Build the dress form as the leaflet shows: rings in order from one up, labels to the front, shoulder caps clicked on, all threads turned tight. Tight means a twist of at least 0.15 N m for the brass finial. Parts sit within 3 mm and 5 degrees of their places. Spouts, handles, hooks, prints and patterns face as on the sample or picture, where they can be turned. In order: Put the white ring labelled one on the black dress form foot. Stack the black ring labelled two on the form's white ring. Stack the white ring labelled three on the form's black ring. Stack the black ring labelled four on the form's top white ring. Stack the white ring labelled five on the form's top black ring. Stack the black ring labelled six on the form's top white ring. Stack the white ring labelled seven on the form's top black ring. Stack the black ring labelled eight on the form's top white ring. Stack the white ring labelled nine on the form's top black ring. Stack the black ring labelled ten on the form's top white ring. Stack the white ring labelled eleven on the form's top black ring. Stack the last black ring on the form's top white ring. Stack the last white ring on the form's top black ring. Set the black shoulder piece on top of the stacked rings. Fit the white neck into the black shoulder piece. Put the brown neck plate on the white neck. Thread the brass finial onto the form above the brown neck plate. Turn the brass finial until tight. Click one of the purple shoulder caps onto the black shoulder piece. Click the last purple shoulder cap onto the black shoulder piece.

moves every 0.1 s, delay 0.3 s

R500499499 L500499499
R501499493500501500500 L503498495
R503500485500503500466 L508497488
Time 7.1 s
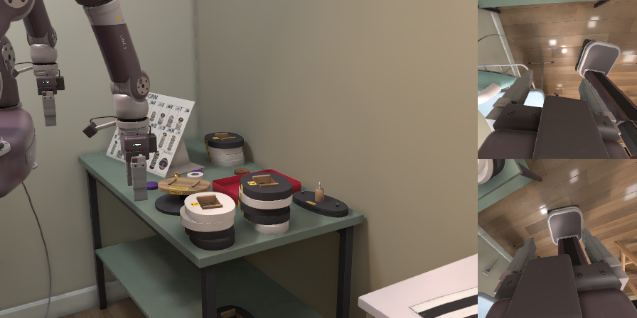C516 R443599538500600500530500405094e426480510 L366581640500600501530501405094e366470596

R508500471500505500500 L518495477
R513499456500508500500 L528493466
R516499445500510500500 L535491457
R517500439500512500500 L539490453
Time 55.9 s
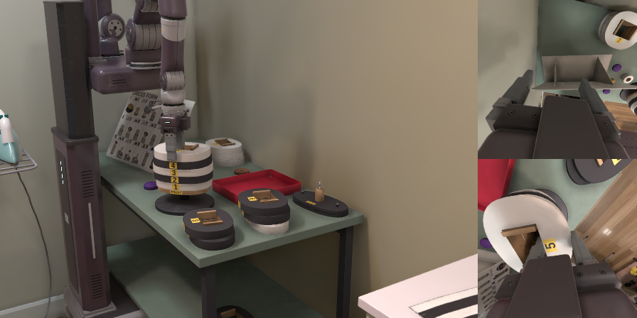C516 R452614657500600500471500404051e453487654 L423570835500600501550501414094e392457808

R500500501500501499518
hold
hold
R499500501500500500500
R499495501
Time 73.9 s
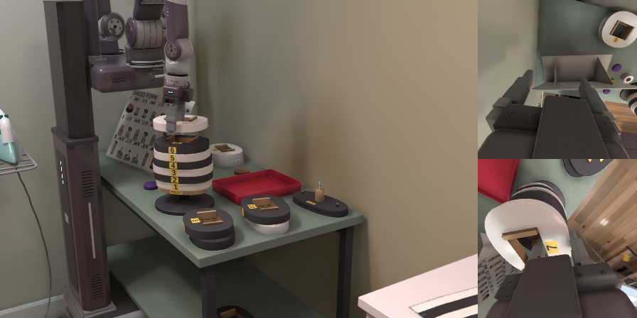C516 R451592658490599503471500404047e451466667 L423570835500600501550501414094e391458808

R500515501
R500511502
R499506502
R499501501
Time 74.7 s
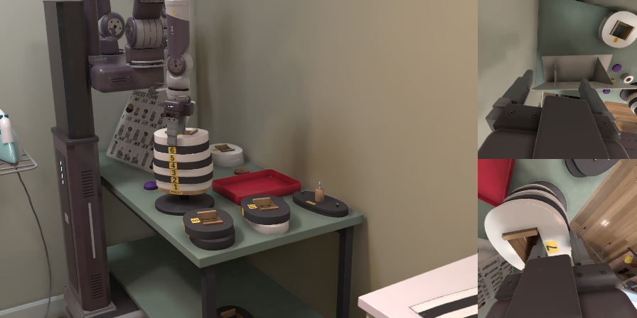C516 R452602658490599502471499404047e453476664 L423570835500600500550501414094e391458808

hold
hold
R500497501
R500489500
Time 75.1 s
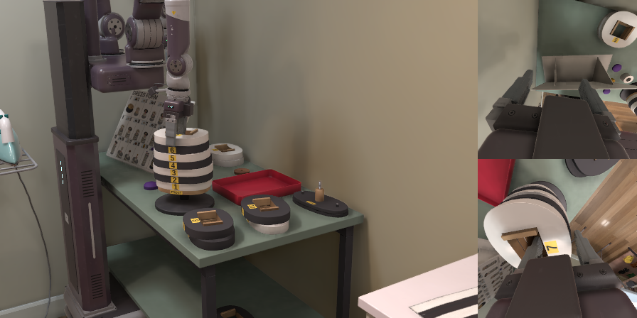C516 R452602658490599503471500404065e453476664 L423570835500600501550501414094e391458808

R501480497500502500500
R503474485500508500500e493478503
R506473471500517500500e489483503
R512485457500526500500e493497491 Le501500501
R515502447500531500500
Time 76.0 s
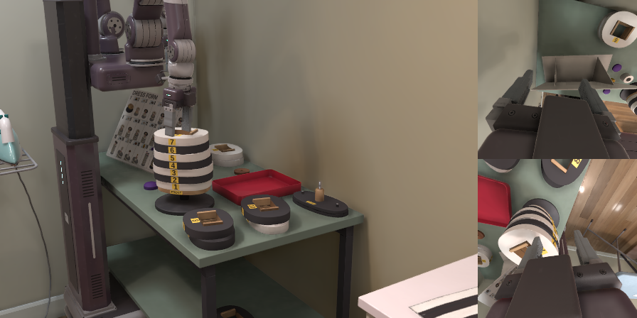C516 R456592641491599506441500420065e450471660 L423570836500600500550500414094e391458808

R508555468499520499500
R508555469498519500500
R507550472498517500500
R506542476498514500500
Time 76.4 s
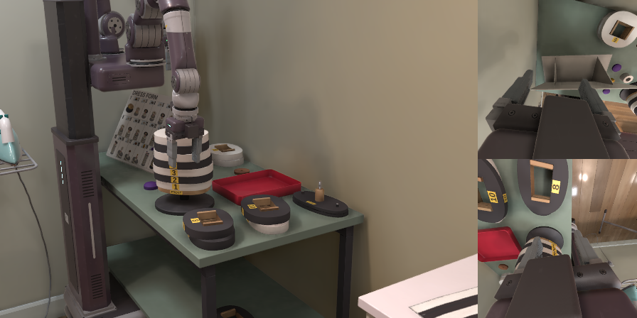C516 R462612623494599510416500445065e452493646 L423570835500600500550501414094e391458808

R504530483498510500500
R503520489499507500500
R501510495
hold
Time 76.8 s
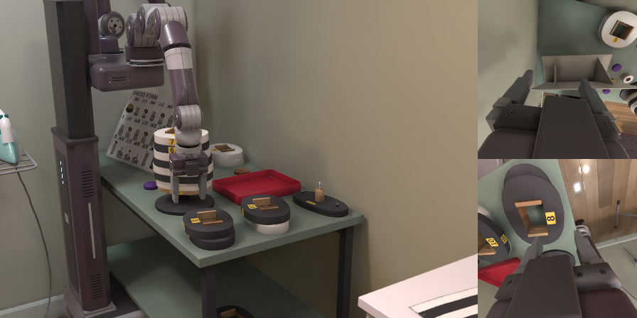C516 R465632611496599511406500467065e453517640 L423570835500600500550501414094e391458808

hold
hold
R501505500
R502511500499500499500
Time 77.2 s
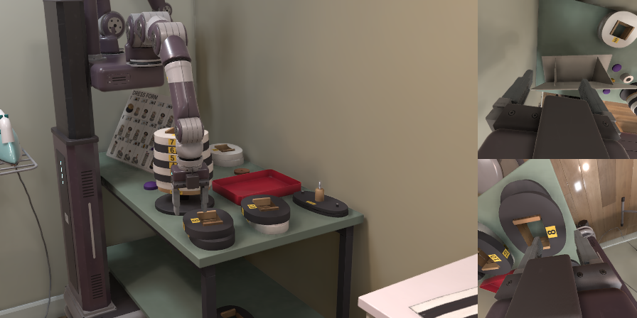C516 R466638608497599511404500473065e453525639 L423570835500600501550501414094e391458808

R501518501
R500521501
R500519501
R500513501
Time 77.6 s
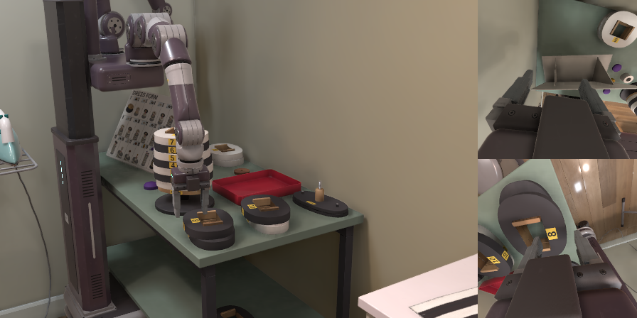C516 R467640608497599510404500473065e453527640 L423570835500600501550501414094e391458808

R500506501
R500502501
R500500500
R500499500500500500460
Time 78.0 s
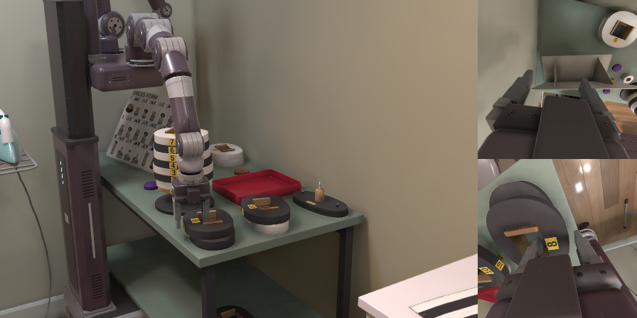C516 R467648608498599510404500473065e452536640 L423570835500600501550501414094e391458808

R500499500500500500460
R500499501500500500460
R500499501500500500490
R500498501500500500490
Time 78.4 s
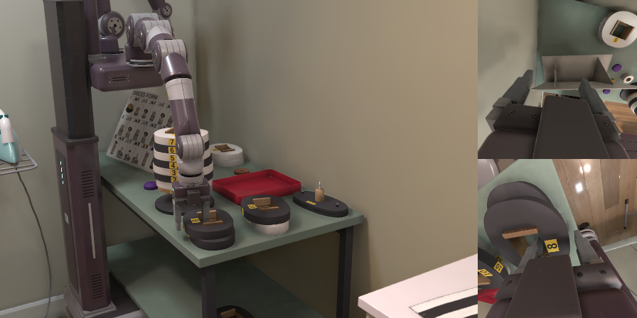C516 R467649608498599510404500473053e452537641 L423570835500600501550501414094e391458808

R499491501500500500490
R499481501
R499466503500499500500
R498454505500498500500
R497444507500496500500
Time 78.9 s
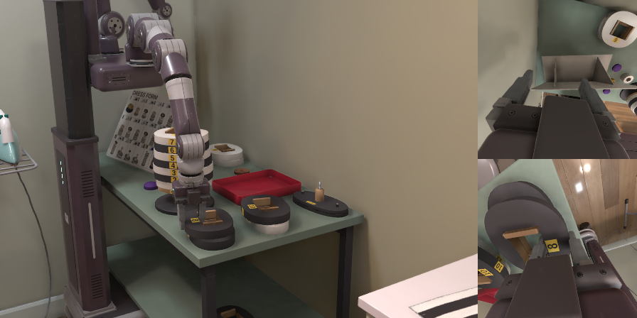C516 R467648608497599510404500473044e453535640 L423570835500600501550501414094e391458808

R496440509501495500500
R497438509501495501500
R497439510501495501500
R496439511501494500500
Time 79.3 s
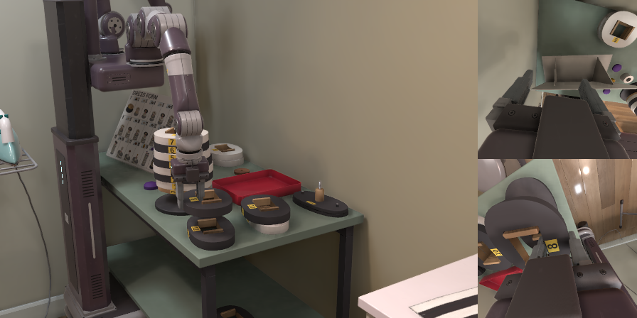C516 R466631609498600509405500470044e453516640 L423570835500600501550501414094e391458808

R495441514501493500500
R491448524501487501500
R487459536501479501500
R484473548501472500500
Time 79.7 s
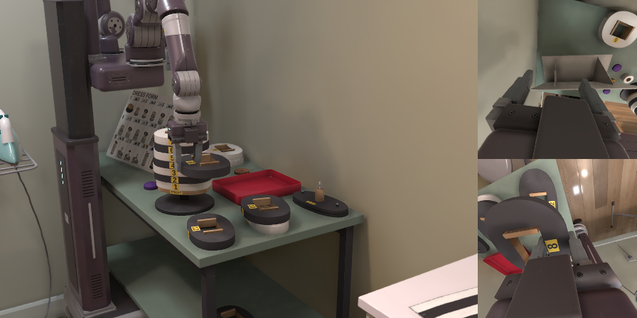C516 R465606613497600509407500463044e451492646 L423570835500600501550501414094e391458808

R484486555501469500500
R484493558501468501500
R485495558501468501500
R488495552501472501500
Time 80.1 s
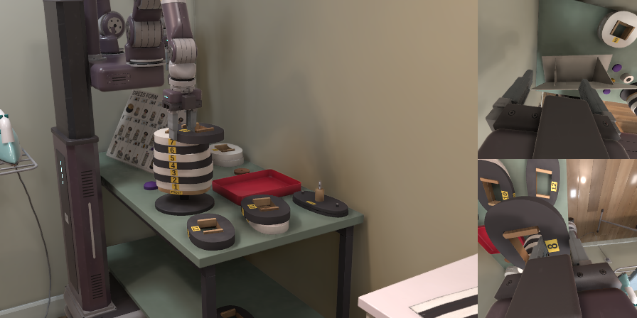C516 R460589626494600507421500439044e448474657 L423570835500600501550501414094e391458808

R491496543501477500500
R494497531501484500500
R496498521501490500500
R497499511501495500500
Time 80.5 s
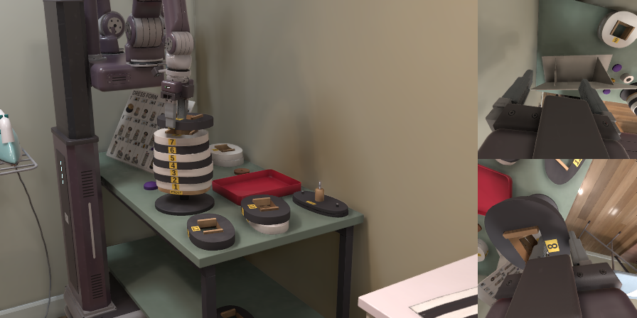C516 R453586649491600504455499411044e447464668 L423570835500600501550501414094e391458808

hold
hold
hold
R500507500e500508500 Le495505496
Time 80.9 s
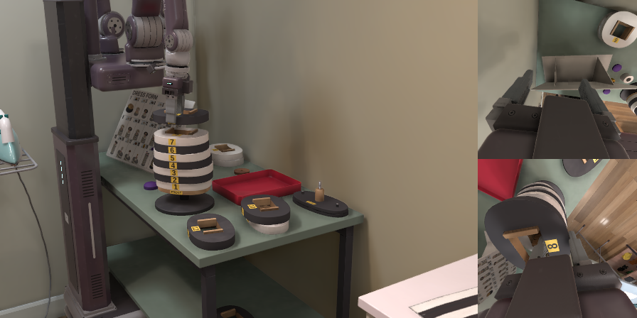C516 R451586658490599503471500404044e448462673 L423570835500600501550501414094e391458808

R500514500
R500517501
R501516500
R500515501
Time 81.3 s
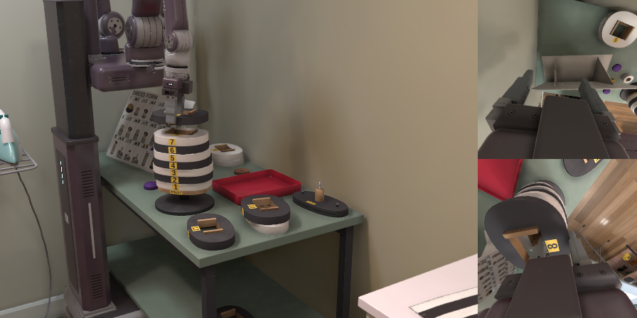C516 R452587658490599503471500404044e448463672 L423570835500600501550501414094e390458808

R500512502
R500506501
hold
hold
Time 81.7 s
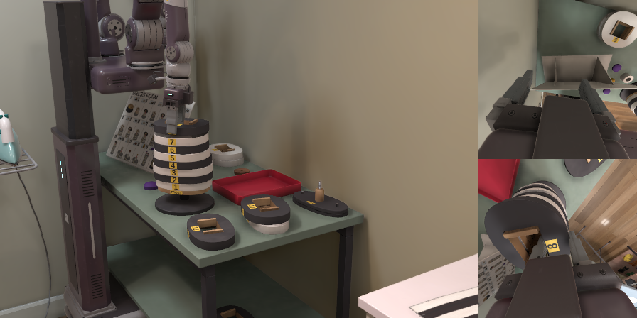C516 R452595658490599503471500404044e450469669 L423570835500600501550501414094e390459807

hold
R499501501500499500518
hold
hold
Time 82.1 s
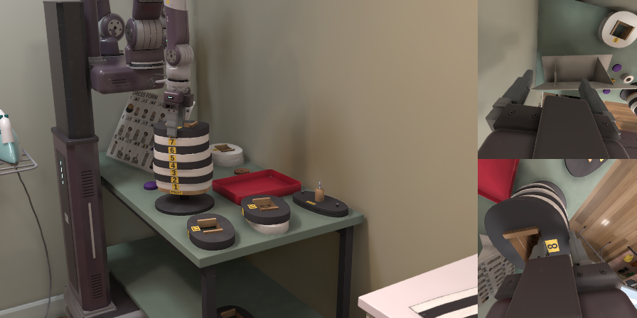C516 R452596658490599503471500404044e451471668 L423570835500600500550501414094e390459807

hold
R500493500
R500484500
R507476506500502500500
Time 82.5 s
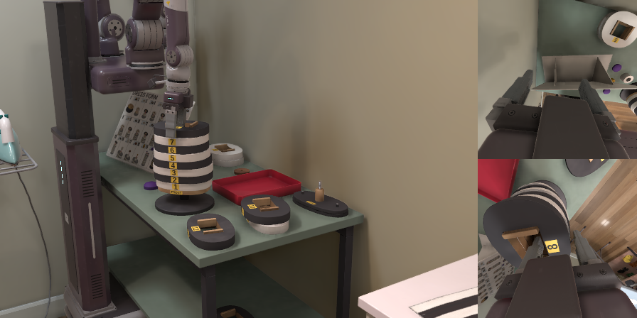C516 R452596658490599503472500404062e451471668 L423570835500600501550501414094e390459807

R519472515500504500503
R531477527500506500500
R542488538500508500500
R547497545500510499500
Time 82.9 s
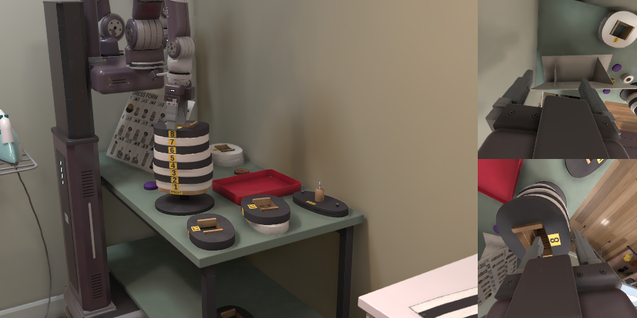C516 R454589660490599503470500405062e450466671 L423570835500600501550501414094e390459807

R547500549501511499500
R543503552501511499500
R540506555501511499500
R534513556502511499500
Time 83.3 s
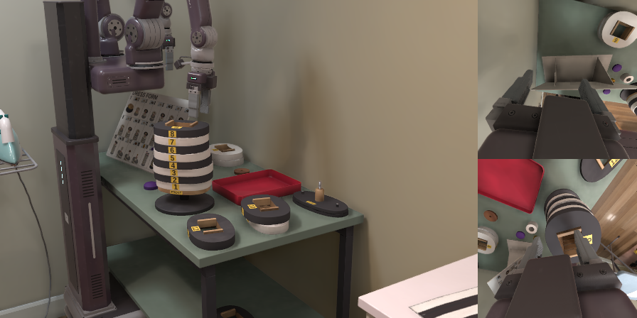C516 R471585676490599503459499409065e458462685 L423570835500600501550501414094e390459807

R529521556502511499500
R524528556501511499500
R519532557501512499500
R513533557502512499500
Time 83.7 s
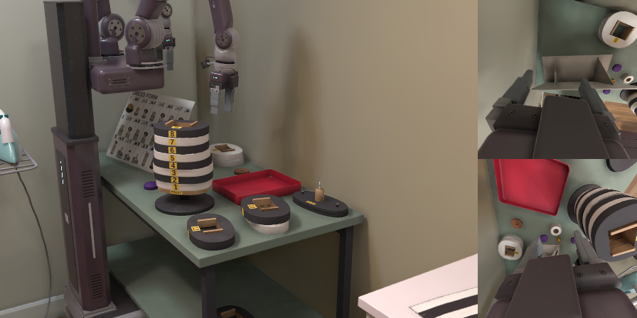C516 R486589698491599505445499416065e470464699 L423570835500600501550501414094e390459807

R508532557502511499500
R503531558501511499500
R499531558501511499500
R494531558501511499500
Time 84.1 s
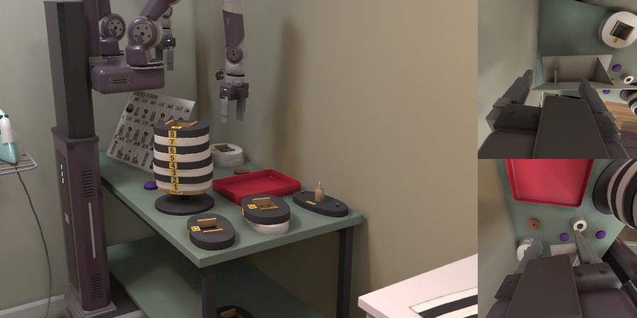C516 R493602721492599506432499427065e483476715 L423570835500600501550501414094e390459807

R490530558501510499500
R486530558501510499500
R483529557501510500500
R479528556502510500500
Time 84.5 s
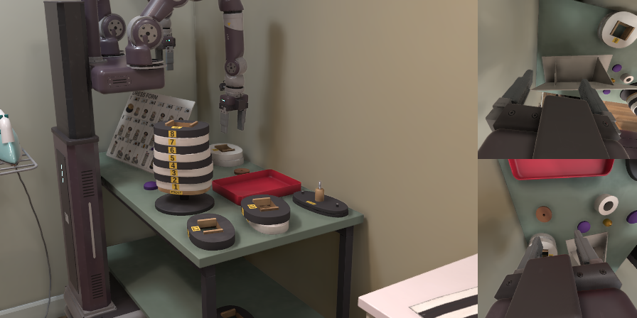C516 R492616746493600507422499438065e486489734 L423570836500600501550501414094e390459807

R475527555502510500500
R474525550501509499500
R475522544501507499500
R480517535501506500500
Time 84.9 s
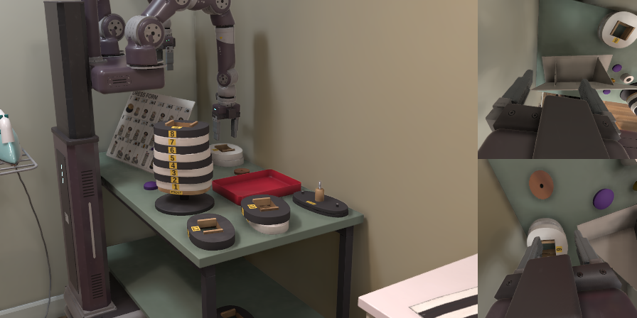C516 R484629769494600508414499450065e479502754 L423570836500600501550501414094e390459807

R485512523501504500500
R492506513501502500500
R496502506
R499500501
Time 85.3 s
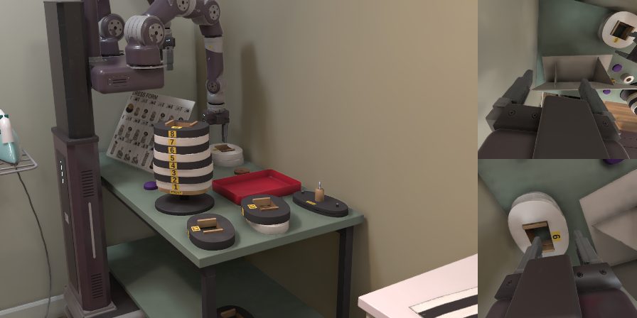C516 R475637786496600508409499458065e470511769 L423570836500600500550501414094e390459807

hold
hold
hold
hold
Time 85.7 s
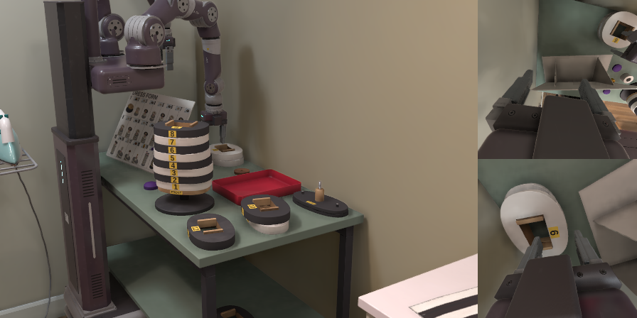C516 R473638788496600509409500459065e468513772 L423570836500600500550500414094e390459807

R500499498
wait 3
R498505499
R497512499501501500500
R498519499
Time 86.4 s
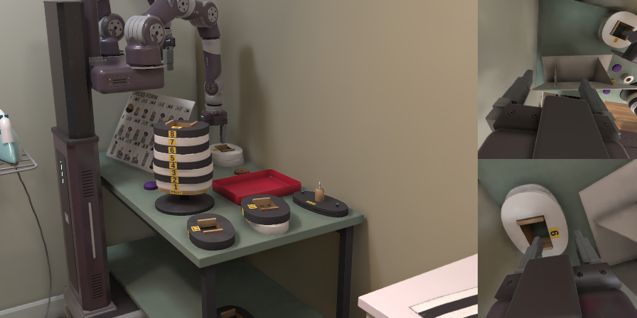C516 R473638788496600509409500459065e468513771 L423570836500600500550500414094e390459807

R499521499
R499518499
R499513499
R499507499
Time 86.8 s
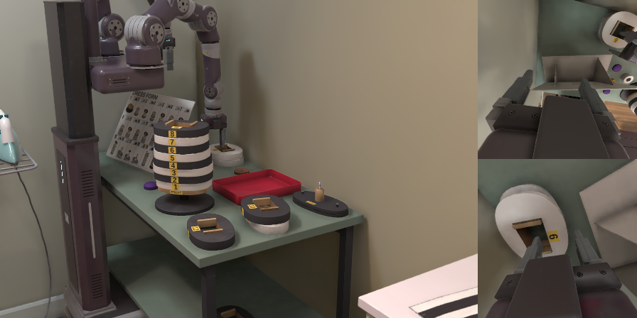C516 R473643788496599510408500460065e467518771 L423570836500600500550500414094e390459807

R500502500500500500460
R500500500500500500460
R500500499500500500460
R499500499500500500490
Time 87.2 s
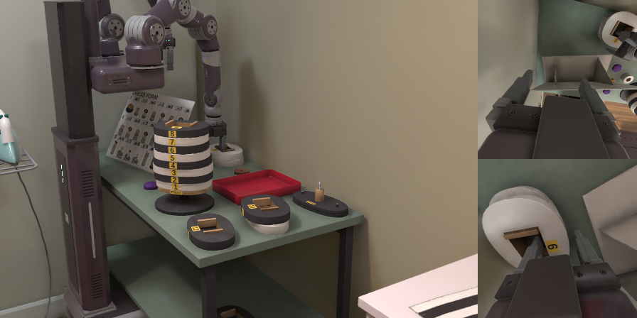C516 R473649788496599509408500460065e467524771 L423570836500600500550500414094e390459807

R499498499500500500490
R500490498500500500490
R502480495500499500500
R509471482500497500500
R517467466500495500500
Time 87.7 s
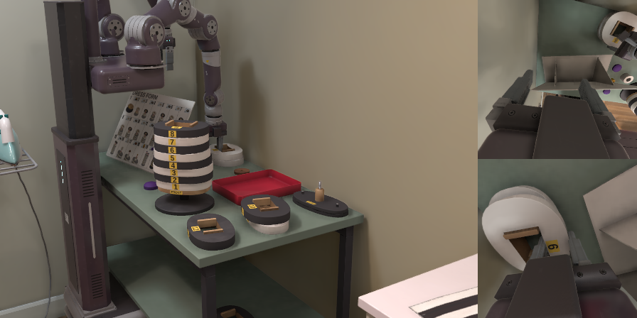C516 R473649788496599509408500460042e467524771 L423570836500600500550500414094e390459807

R523466454500493500500
R524466448500492500500
R522466446499492500500
R519465445499491500500
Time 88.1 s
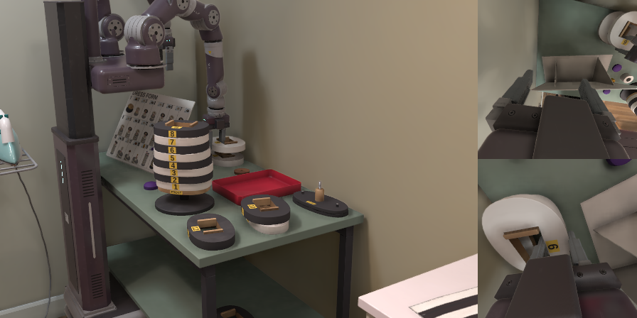C516 R477639781495599510410500457042e470514765 L423570836500600500550500414094e390459807

R517464445499491500500
R514464445499491500500
R511463444498491500500
R508462444498491500500
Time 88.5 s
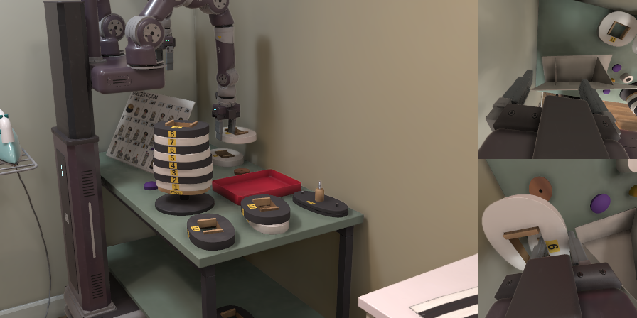C516 R487624760494599510416500446042e479499747 L423570836500600500550500414094e390459807

R503462444499490500500
R499462445499490500500
R496461445499490500500
R492461446499490500500
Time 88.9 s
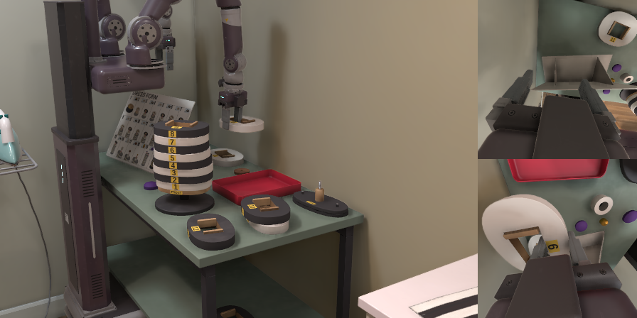C516 R493609737493599509424500436042e483484728 L423570836500600500550500414094e390459807

R486464445499490500500
R481468443498489500500
R475477442498488501500
R470486442498488501500
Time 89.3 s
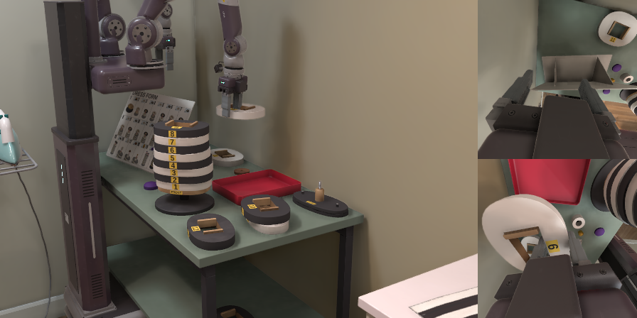C516 R492593714492599508434501425042e476469711 L423570835500600500550500414094e390459807

R464492443499488501500e478492468
R459494445499488501500e477494468
R455495449498489501500e474495470 Le501500501
R453496454498489501500
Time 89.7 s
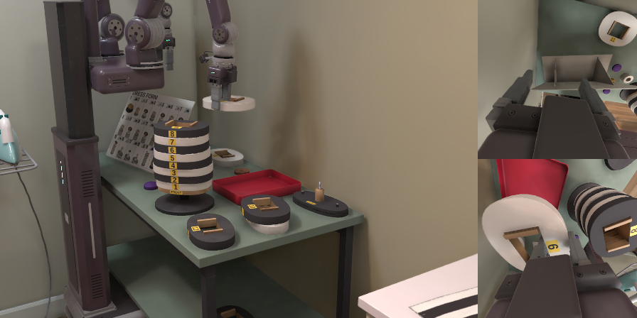C516 R483583691492599506447501415042e464461697 L423570835500600500550500414094e390459807

R455496461499490501500
R460496468499492501500
R469497477499495501500
R479497486499496501500
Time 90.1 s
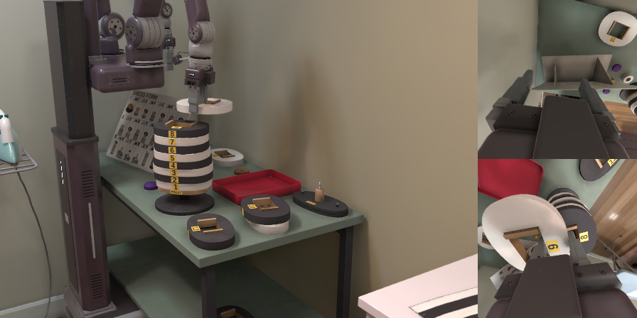C516 R465581669491599505462501408042e453459684 L423570835500600500550500414094e390458807

R490498493
hold
hold
hold
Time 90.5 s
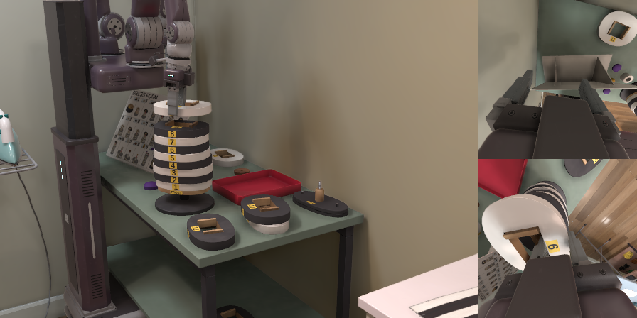C516 R452580659490599504470501405042e445458678 L423570835500600500550501414094e390458807

hold
hold
R499499501
R499499502
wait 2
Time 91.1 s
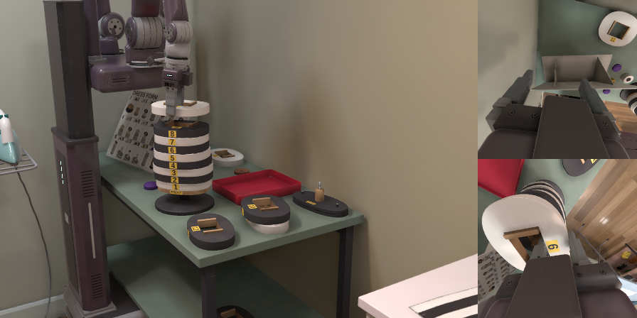C516 R452580658490599503471500404042e445458678 L423570835500600501550501414094e390458807

hold
R500506501e500508500 Le496505496
R500514501
R500518500
R501517500500500499500
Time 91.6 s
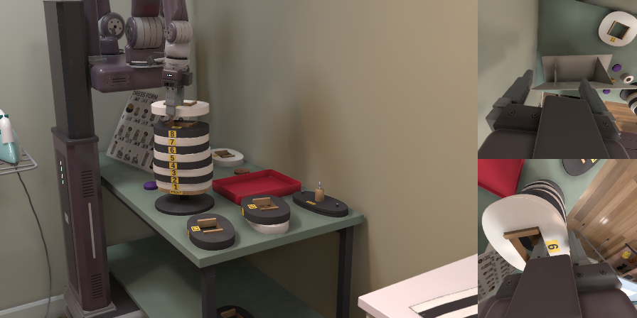C516 R451580658490599503471500404042e444458678 L423570835500600501550501414094e390458807

R500516501
R500511501
R500505501
R500501501
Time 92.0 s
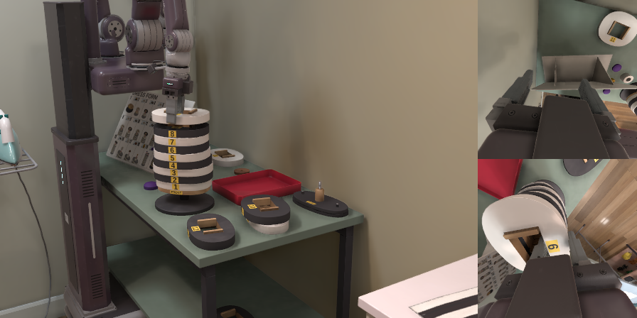C516 R452587658490599503470500404042e447464674 L423570835500600501550501414094e389460806

hold
hold
R499500501500500500518
hold
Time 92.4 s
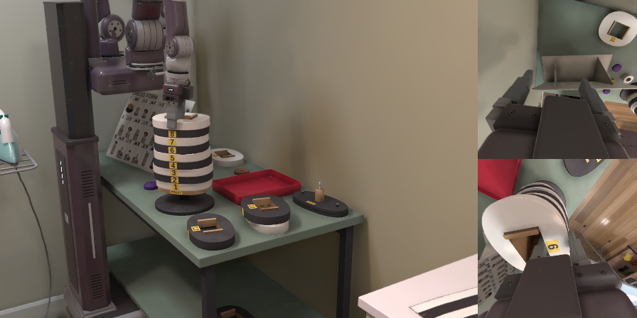C516 R452590658490599503470500404042e448466672 L423570835500600500550501414094e389460806

hold
hold
R500498501
R500491500
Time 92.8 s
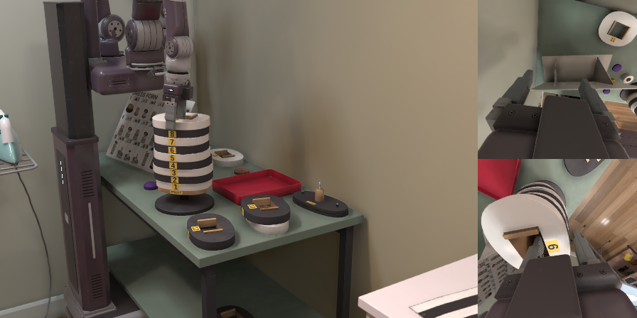C516 R452590658490599503470500404060e448466672 L423570835500600501550501414094e389460806

R501482499500501500500
R510474495500506500500
R521472491500512500503
R537480484500520500500
R549493477500527500500
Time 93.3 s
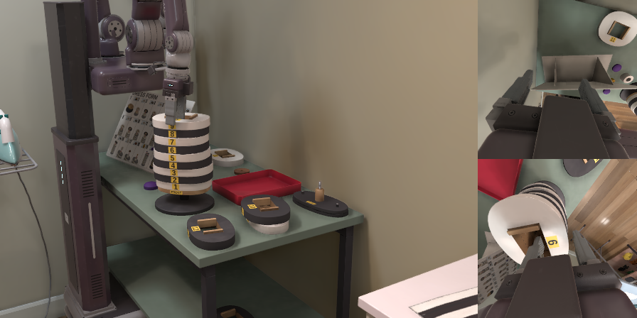C516 R452585658490599504469500405060e447464675 L423570835500600501550501414094e389460806

R554507474500529500500
R553517475500529499500
R548529478500526499500
R541539481500523499500
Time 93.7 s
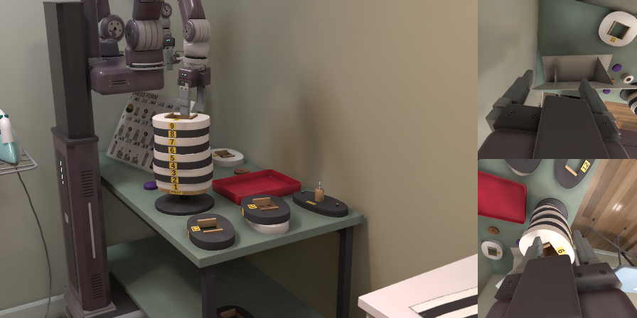C516 R469579650491599506441499419063e450462677 L423570835500600500550500414094e389460806

R536546483500520499500
R533549485499518499500
R528552487499516499500
R524555489499514498500
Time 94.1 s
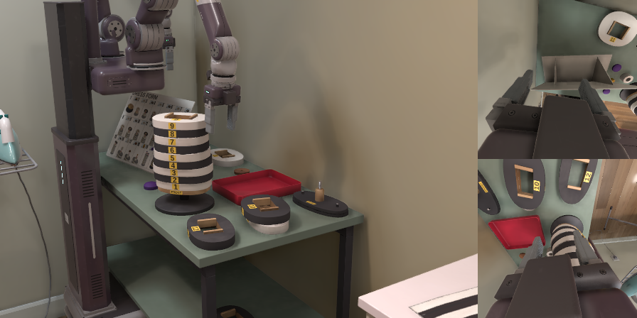C516 R488592641493599509417499445063e464476667 L423570835500600500550500414094e389460806

R519557491499511498500
R516557493499509499500
R512551495499508499500
R510542496499506499500
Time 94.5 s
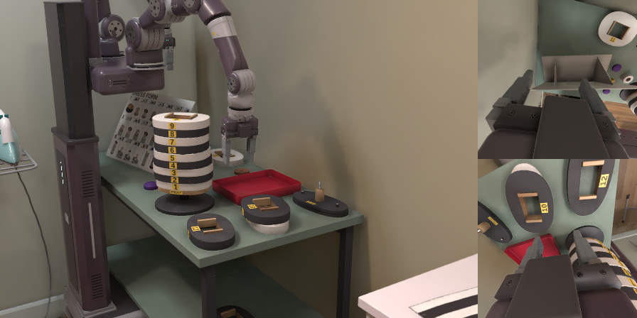C516 R500614636496599511407500464063e474498660 L423570835500600500550500414094e389460806

R507530496499504499500
R504520498499503499500
R501510499
hold
